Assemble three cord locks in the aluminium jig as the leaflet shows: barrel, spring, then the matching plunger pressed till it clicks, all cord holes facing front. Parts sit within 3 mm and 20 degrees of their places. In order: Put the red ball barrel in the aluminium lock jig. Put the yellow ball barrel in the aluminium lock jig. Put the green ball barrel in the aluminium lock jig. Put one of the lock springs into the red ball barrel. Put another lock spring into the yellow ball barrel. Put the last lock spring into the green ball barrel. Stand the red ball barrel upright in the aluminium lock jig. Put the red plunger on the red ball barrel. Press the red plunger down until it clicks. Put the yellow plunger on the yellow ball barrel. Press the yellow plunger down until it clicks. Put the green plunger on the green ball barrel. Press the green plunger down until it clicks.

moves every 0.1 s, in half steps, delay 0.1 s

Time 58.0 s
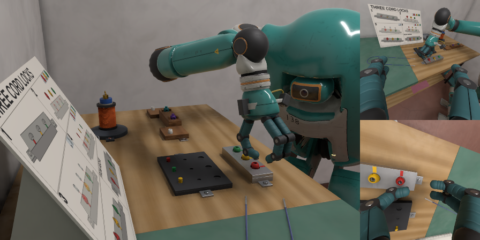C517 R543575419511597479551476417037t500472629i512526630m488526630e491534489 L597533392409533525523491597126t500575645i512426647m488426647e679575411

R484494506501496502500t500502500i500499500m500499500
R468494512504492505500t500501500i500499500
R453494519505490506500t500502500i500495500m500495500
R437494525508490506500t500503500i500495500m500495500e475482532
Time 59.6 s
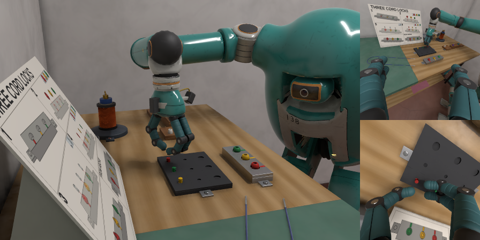C517 R492579440499600498573500432016t500482629i512515631m488515630e476530514 L597533392409533525523491597126t500575645i512426647m488426647e679575411

R497510503
R500504500
hold
hold
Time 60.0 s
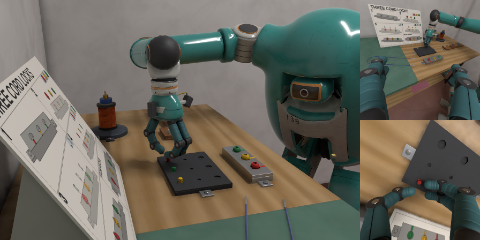C517 R491580441498600499574500433016t500483630i512516631m488516630e476529515 L597533392409533525523491597126t500575645i512426647m488426647e679575411

hold
R501504502
R501510502503500500500
R501514502
R500516500
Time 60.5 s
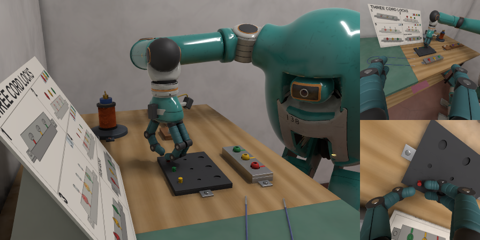C517 R491582441498600500574501433016t500483630i512516631m488516630e476530515 L597533392409533525523491597126t500575645i512426647m488426647e679575411

R500516500
R500514500
R500508500
R500506500
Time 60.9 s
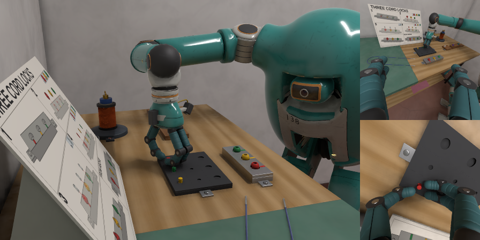C517 R491585441498600500574501433016t500483630i512516631m488516630e476532515 L597533392409533525523491597126t500575645i512426647m488426647e679575411

hold
Rt500505500i500495500m500495500
hold
hold
Rt500503500i500495500m500495500
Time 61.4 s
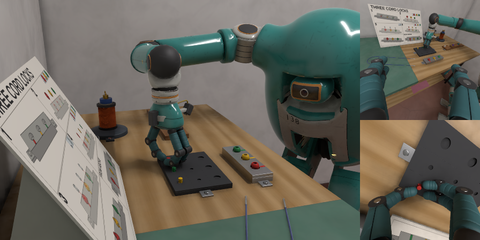C517 R491585441498600500574501433008t500487629i512512630m488512630e476532515 L597533392409533525523491597126t500575645i512426647m488426647e679575411

Rt500503500i500496500m500496500
Ri500496500m500496500
Rt500498500i500501500m500496500
Rt500499500i500499500m500501500
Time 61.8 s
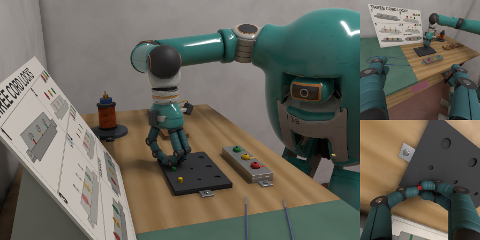C517 R491585441498600500574501433003t500489629i512509630m488508630e476532515 L597533392409533525523491597126t500575645i512426647m488426647e679575411

Rt500500499m500501500
hold
hold
Rt500501500
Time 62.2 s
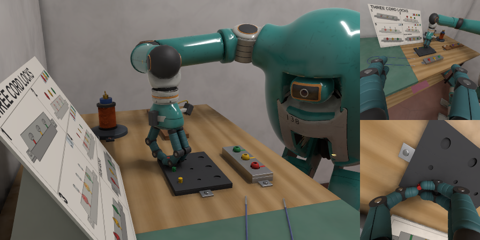C517 R491585441498600500574501433003t500488629i512509630m488508630e476532515 L597533392409533525523491597126t500575645i512426647m488426647e679575411

hold
hold
R500496500
R500488500
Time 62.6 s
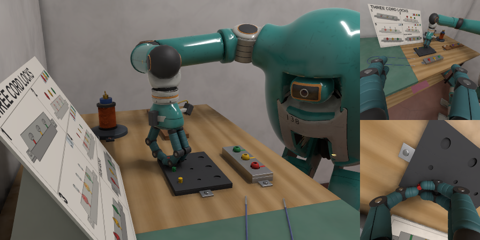C517 R491585441498600500574501433003t500489629i512509630m488508630e476532515 L597533392409533525523491597126t500575645i512426647m488426647e679575411

R500472500
R500462500500502500500
R506468498500506500500
R515482495500510500500
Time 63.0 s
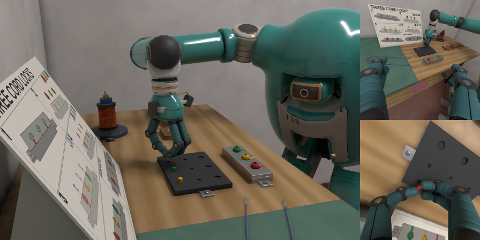C517 R491579441498600500573501432003t500489629i512509631m488508630e476530514 L597533392409533525523491597126t500575645i512426647m488426647e679575411

R529490494500518500500
R542492490500526500500
R558492484500532500500
R571494481500536500500
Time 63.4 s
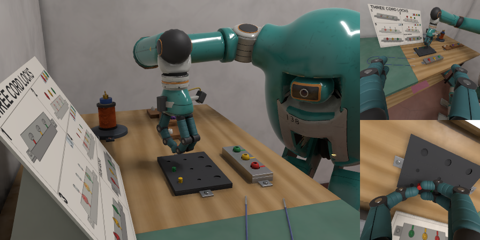C517 R498577439498600500562501421003t500489629i512509631m488508630e477529511 L597533392409533525523491597126t500575645i512426647m488426647e679575411

R578496480502536499500
R581498480502536499500
R580498479500536500500e526498454
R581500478500536500500i500498499
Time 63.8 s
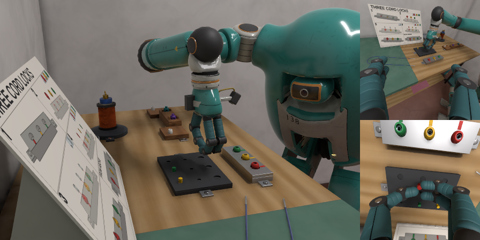C517 R513576435498600500542501409003t500489629i512509631m488508630e481530502 L597533392409533525523491597126t500575645i512426647m488426647e679575411

R578502480500534500500
R574504481499534498500m500499500
R562506483499534498500t500501500i500499499
R551506488502532499500
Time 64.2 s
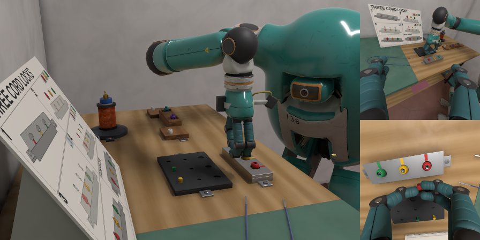C517 R531577430498600499513499401003t500489629i512509630m488508630e488531492 L597533392409533525523491597126t500575645i512426647m488426647e679575411

R533506493502524499500
R519506494500514500500
R509504498
R503502500
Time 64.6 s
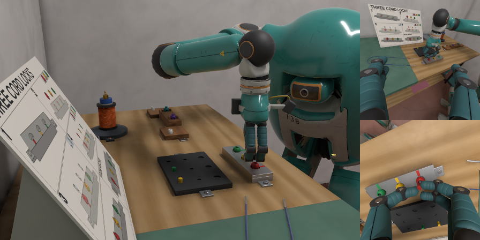C517 R538578428499600500498500400002t500489629i512509630m488507630e492532487 L597533392409533525523491597126t500575645i512426647m488426647e679575411

hold
hold
hold
R500504497500498500500
R499506496498496501500
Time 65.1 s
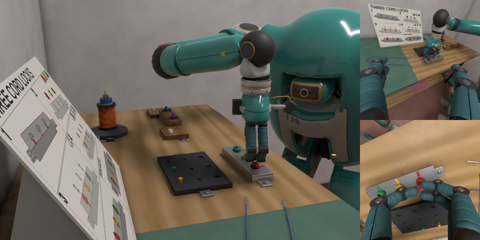C517 R538578428499600500498500400002t500489629i512509630m488507630e493532487 L597533392409533525523491597126t500575645i512426647m488426647e679575411

R500510497
R500512500
R500510500
R500506500
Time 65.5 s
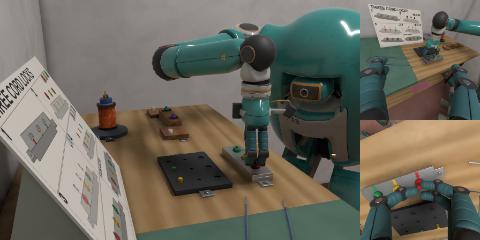C517 R538580428498600499500499400002t500489629i512509630m488507630e493533487 L597533392409533525523491597126t500575645i512426647m488426647e679575411

hold
Rt500499500i500501500m500501500
Rt500497500i500502500m500503500
Rt500496500i500504500m500504500
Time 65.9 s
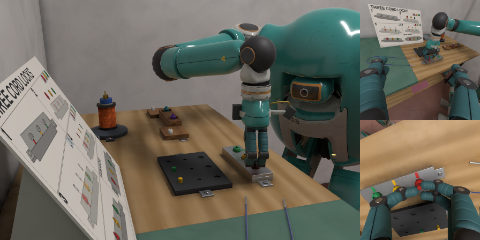C517 R538581428498600499500499400002t500489629i512509630m488507630e493533487 L597533392409533525523491597126t500575645i512426647m488426647e679575411

Ri500503500
Rm500503500
Rt500500501m500503500
Rt500501500i500501500
hold
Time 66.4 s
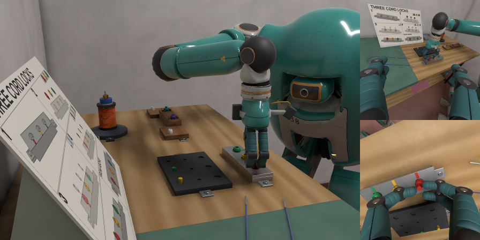C517 R538581428498600499500499400010t500485630i512513630m488513630e493534487 L597533392409533525523491597126t500575645i512426647m488426647e679575411

Rm500501501
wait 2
R500494500
R500490500499500498500t500496500i500504500m500504500
R502484499494500500500t500487500i500513500m500512500
R502480496489500499500m500512500
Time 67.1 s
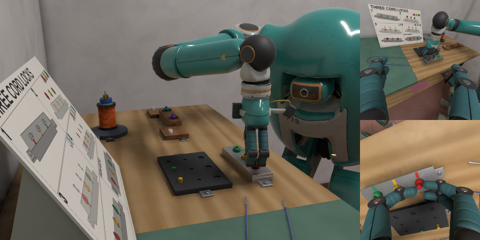C517 R538580428498600499500499400012t500485629i512514630m488514631e493533487 L597533392409533525523491597126t500575645i512426647m488426647e679575411

R502480487483500499500t500490500
R502488477479500500500
R504492470477500501500t500498501
R505494466479500500500t500499500
